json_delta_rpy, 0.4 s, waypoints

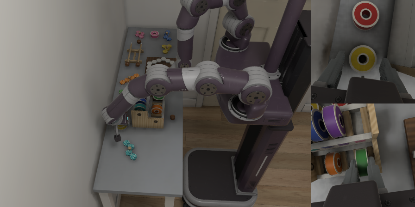R 383 -69 103, 44 0 -90, -1 -100 -1, 20. L 566 72 38, -1 -51 -86, -100 1 1, 68. Base. Camera 351 891 1106, 4 -66 -75, -100 -6 0

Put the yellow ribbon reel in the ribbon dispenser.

{"right": {"position": {"x": 7.1, "y": 0.6, "z": -26.3}, "rotation": {"roll": 0.1, "pitch": -0.3, "yaw": 0.1}, "grip": 0.00}, "left": {"position": {"x": -0.7, "y": -9.6, "z": -16.9}, "rotation": {"roll": 0.3, "pitch": -0.1, "yaw": 0.3}, "grip": 0.16}, "base": {"forward": 0.0, "left": -0.1, "turn_left": 0.0}}
